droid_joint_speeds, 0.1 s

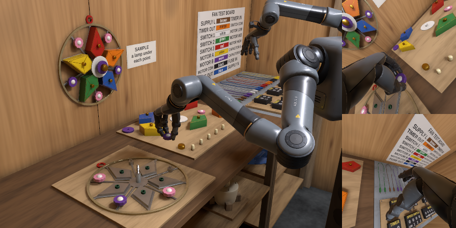R joints 97 38 -68 80 -112 82 -117, 604 53 283, 0 0 -100, 100 0 0, 96, tips 17 -13 122, 29 106 123, 6 107 125, -18 107 121. L joints -48 28 55 134 61 -73 -1, 230 584 105, 0 0 -100, -93 -37 -1, 29, tips 16 -22 124, 25 -67 124, 6 -68 125, -14 -43 56. Torso joints 615. Base. Camera -774 894 586, 89 -28 -36, -30 -95 0

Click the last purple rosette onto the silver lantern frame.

[0.02, 0.00, 0.01, -0.01, 0.01, 0.01, -0.01, 0.00, 0.000, 0.000, 0.000, 0.000, 0.000, 0.000, 0.000, 0.000, 0.000, 0.000, 0.000, 0.000, -0.05, -0.48, 0.43, -0.12, 0.33, -0.17, -0.72, 0.85, 0.001, 0.018, 0.007, 0.000, -0.009, 0.003, 0.000, 0.000, 0.000, 0.000, 0.000, 0.000, -0.011, 0.000, 0.000, 0.00]
